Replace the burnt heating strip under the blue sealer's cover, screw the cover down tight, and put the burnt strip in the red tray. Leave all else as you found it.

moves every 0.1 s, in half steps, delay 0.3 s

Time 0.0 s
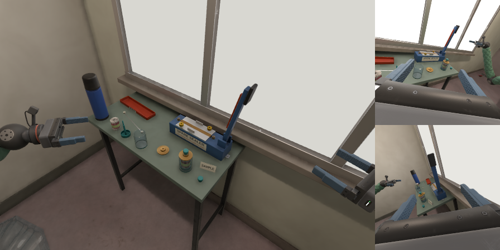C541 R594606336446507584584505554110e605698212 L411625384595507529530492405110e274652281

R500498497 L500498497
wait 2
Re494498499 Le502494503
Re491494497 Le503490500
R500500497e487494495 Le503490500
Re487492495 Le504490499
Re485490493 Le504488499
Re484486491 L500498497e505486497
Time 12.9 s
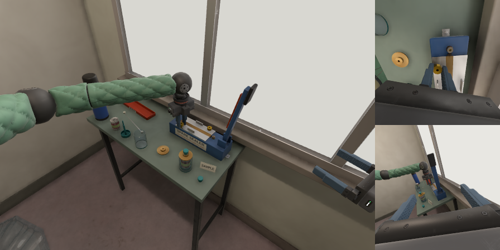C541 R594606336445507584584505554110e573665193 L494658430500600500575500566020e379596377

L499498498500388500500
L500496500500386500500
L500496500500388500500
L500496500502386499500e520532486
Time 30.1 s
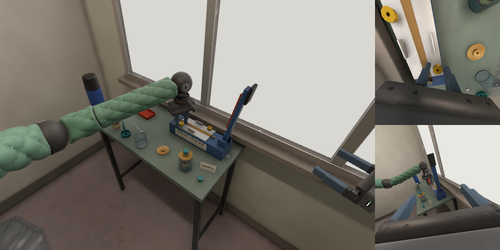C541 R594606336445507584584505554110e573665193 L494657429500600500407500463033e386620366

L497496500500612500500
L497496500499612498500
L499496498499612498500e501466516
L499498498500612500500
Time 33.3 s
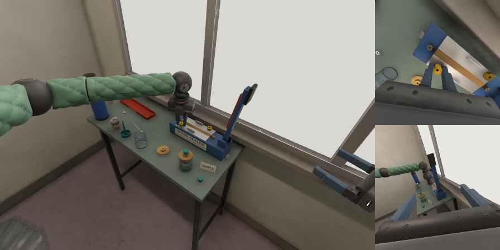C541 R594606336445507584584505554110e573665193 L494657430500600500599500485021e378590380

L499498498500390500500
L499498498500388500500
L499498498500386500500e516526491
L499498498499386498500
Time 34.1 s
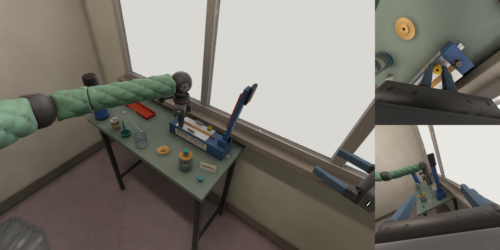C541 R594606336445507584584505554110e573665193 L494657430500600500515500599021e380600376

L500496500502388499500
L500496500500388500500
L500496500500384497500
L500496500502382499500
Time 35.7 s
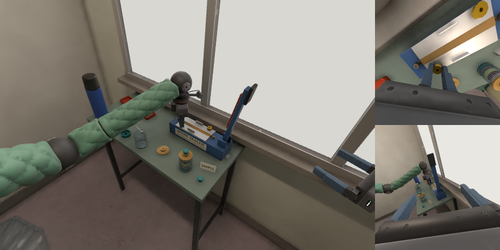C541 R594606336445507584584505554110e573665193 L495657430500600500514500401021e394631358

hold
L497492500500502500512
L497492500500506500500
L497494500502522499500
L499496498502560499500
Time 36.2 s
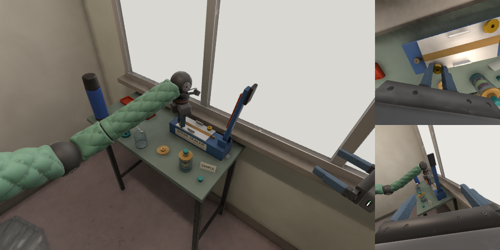C541 R594606336445507584584505554110e573665193 L495657430500600500541500409021e397634356

L499502498500594500500
L497502500498610501500e477454533
L497498500500612500500
L496496498500610500500
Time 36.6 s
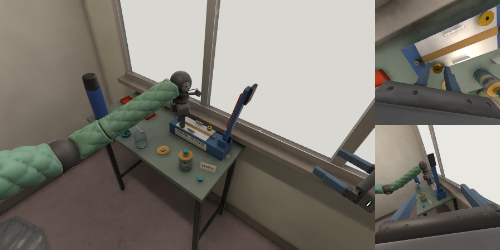C541 R594606336445507584584505554110e573665193 L495657429501600501520501402033e395632357

L498496497499610498500
L497496500499608498500e487458526
L497498500500598500500
L498496501500554500500
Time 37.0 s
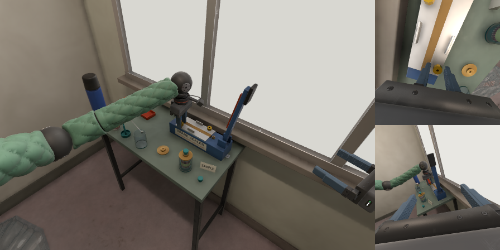C541 R594606336445507584584505554110e573665193 L495657429500600500441500419033e388623364

L499496498499516498500
hold
hold
L499498498500492500467
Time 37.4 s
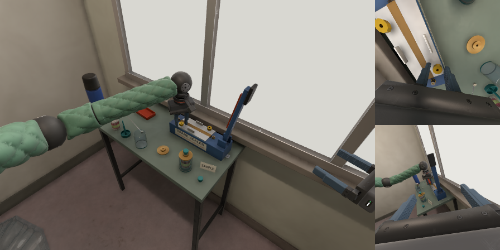C541 R594606336445507584584505554110e573665193 L494657430500600500404500471033e385616368

L499498498500478500500
L499496498500444500500
L497496500500410500500
L499496498500394500500e528534481
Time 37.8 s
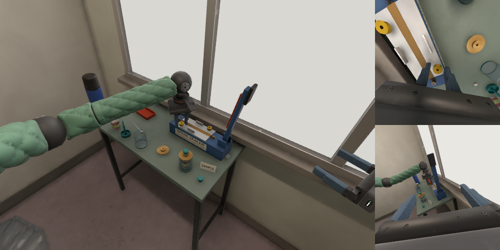C541 R594606336445507584584505554110e573665193 L494657430500600500405500470033e385617368

L499496498500392500500
L499494498500392500500
L499492498500392500500e537534477
L499492498500390500500e539532475
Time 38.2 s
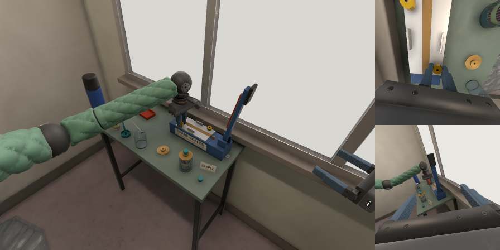C541 R594607336445507584584505554110e573665193 L494657429500600500436500423021e388623364

L499490498499400498500e541530474
L499490498499436498500e530518484
hold
hold
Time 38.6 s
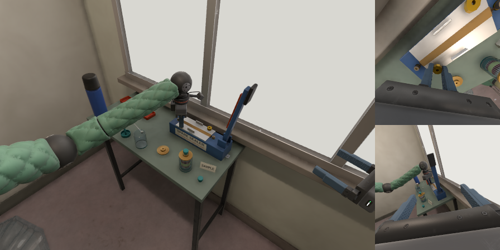C541 R594606336445507584584505554110e573665193 L494657429500600500512500401021e393631359

hold
L499490498500504500512
L499492498500514500500
L499494498499548498500
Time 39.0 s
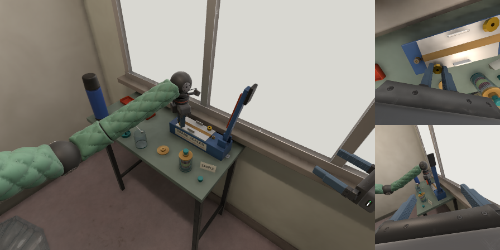C541 R594606336445507584584505554110e573665193 L494657429500600500539500408021e396634356

L499496498500584500500
L496502501500602500500e477460530
L496500501499606498500
L496498501499606498500
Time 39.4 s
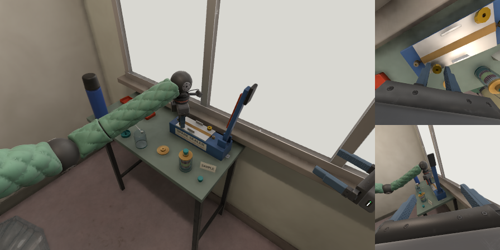C541 R594606336445507584584505554110e573665193 L495657429500600500523500403033e395632357

L499498498500596500500
L499496498500562500500e495474518
L499496498499524498500
hold
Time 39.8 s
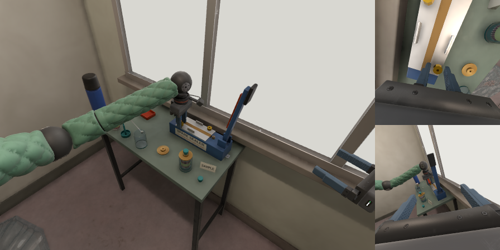C541 R594606336445507584584505554110e573665193 L495657430500600500441500419033e389624363

hold
L497496500500490500467
L496496498500478500500
L498498497500448500500
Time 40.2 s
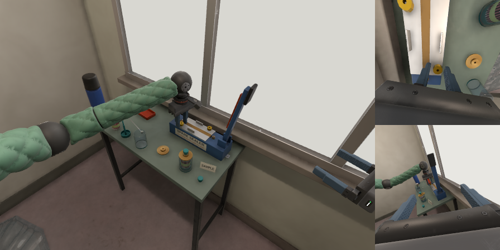C541 R594606336445507584584505554110e573665193 L495657430500600500427500432033e387621365

L499498498500416500500
L499498498500398500500e533534477
L499496498500396500500
L499494498500396500500
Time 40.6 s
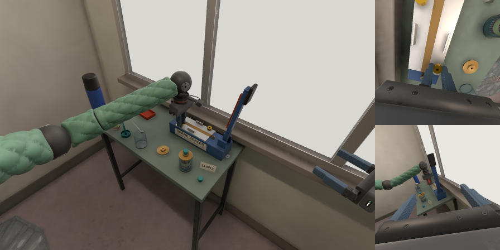C541 R594606336445507584584505554110e573665193 L494657430500600500448500414020e388623364

L500492500500402500500e537530477
L500492500502438499500
hold
hold
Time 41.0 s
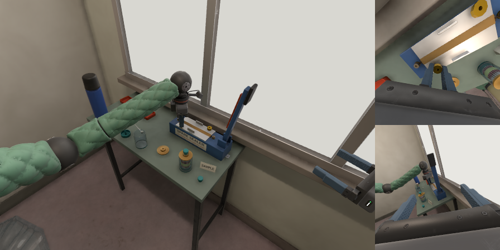C541 R594607336445507584584505554110e573665193 L494657429500600500522500403020e394631358

hold
L500492500500504500513
L500494500500514500500
L499496498502550499500
L496504498502586499500
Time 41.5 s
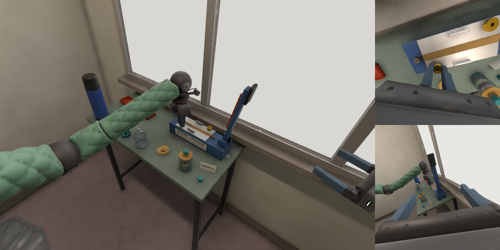C541 R594606336445507584584505554110e573665193 L494657429500600500539500408020e396634356

L497500500500604500500e477458530
L498498501500606500500
L497496500499606498500
L498498497499596498500e487466524
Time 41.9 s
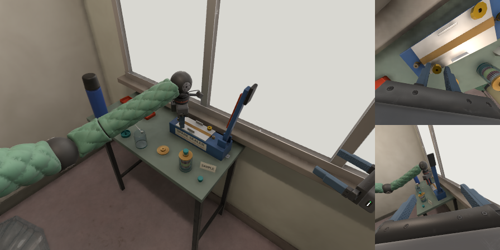C541 R594606336445507584584505554110e573665193 L494657429500600500505500400033e393631359

L497496500500562500500
hold
hold
L499496498499500498500
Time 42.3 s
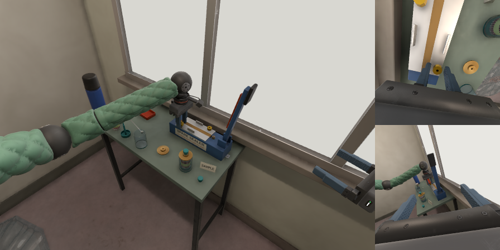C541 R594607336445507584584505554110e573665193 L495657429500600500434500425033e388622365

hold
hold
L496498498500492500467
L496498498500478500500
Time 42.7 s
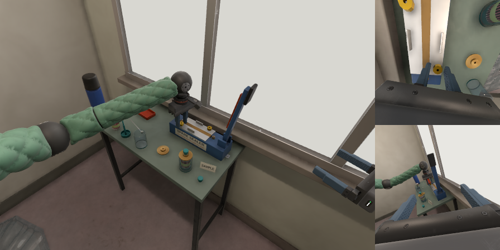C541 R594606336445507584584505554110e573665193 L495657430500600500427500432033e387621365

L499496498500446500500
L499496498500416500500
L499496498500402500500e531530481
L499494498500398500500
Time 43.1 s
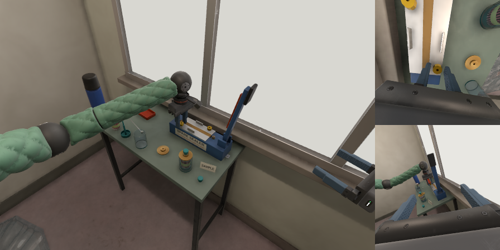C541 R594606336445507584584505554110e573665193 L494657430500600499432500426024e387622365

L499492498500398500500
L499490498500404500500e540530477
L499490498500438500500e528514488
hold
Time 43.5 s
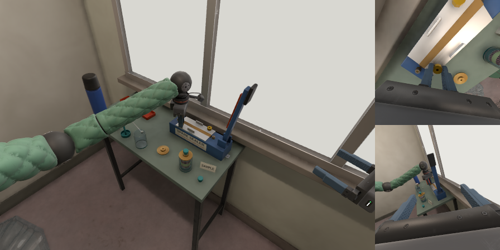C541 R594606336445507584584505554110e573665193 L494657430500600500484500401021e392629360

hold
hold
L499490498500504500512
L500492500500514500500
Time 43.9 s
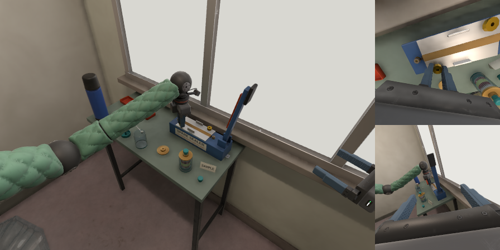C541 R594606336445507584584505554110e573665193 L494657429500600500539500408021e396633356

L500494500502548499500
L499500498500584500500
L494502499500602500500e477460530
L496500501499604498500
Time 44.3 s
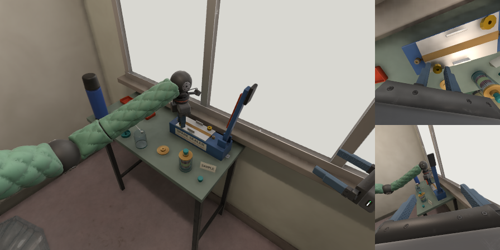C541 R594606336445507584584505554110e573665193 L495656430500600500530500405033e396633357

L496498501500604500500
L499498498500598500500
L498496497500560500500
L498496497499524498500e501488509
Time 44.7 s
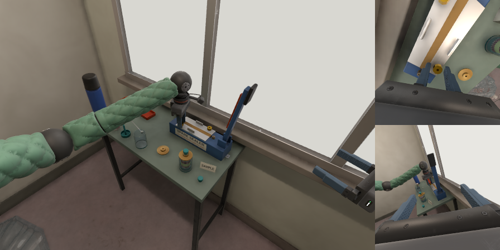C541 R594606336445507584584505554110e573665193 L494657430500600500466500406033e390625362

hold
hold
L497498500500490500467
L497498500500478500500
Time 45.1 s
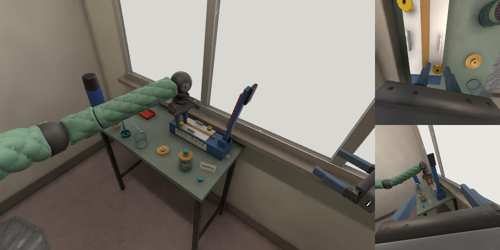C541 R594607336445507584584505554110e573665193 L494657429500600500427500432033e387621365

L499498498500446500500
L499496498500416500500
L499496498500400500500e532532480
L499494498500396500500
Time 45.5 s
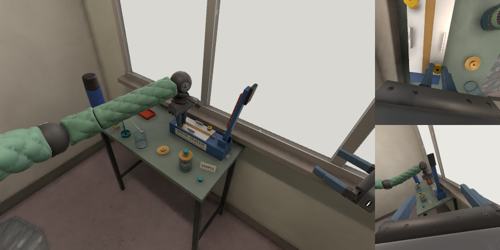C541 R594606336445507584584505554110e573665193 L494657430500600500432500427021e387621365

L499494498500396500500
L499494498500406500500e537528477
L499496498500442500500
L497496500500478500500
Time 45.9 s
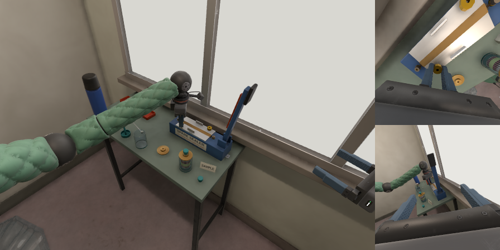C541 R594606336445507584584505554110e573665193 L494657430501600500495500400020e392629360

hold
L499496498
L499496498
hold
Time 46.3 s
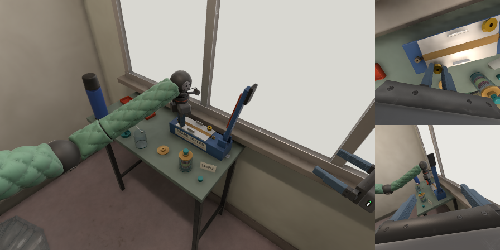C541 R594606336445507584584505554110e573665193 L494656430500600500539500408020e396633357

L499492498
L499480498
L492468503502518499500
L482460513502548499500
L468462527500574500500
L454470542500592500500e459438543
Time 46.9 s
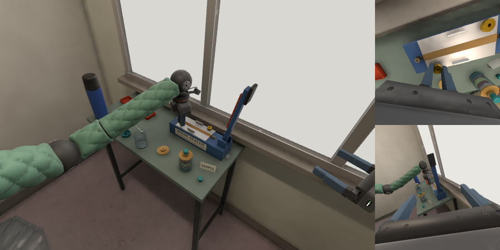C541 R594606336445507584584505554110e573665193 L495655429500600500539500408020e396632357

L444484549500600500500e453438540
L442492553499604498500e455444534
L442498553499604498500e463450528
L443502552500602500500e469454522
